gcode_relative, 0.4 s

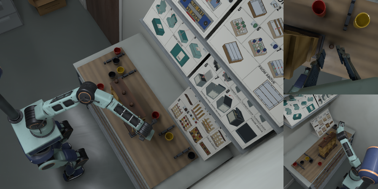R 534 -356 103, 18 11 -98, 49 -87 -1, 42. Base. Camera 151 -699 1744, 28 32 -90, 84 -54 7

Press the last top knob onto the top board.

G91 G1 X2.7 Y-0.4 Z-2.2
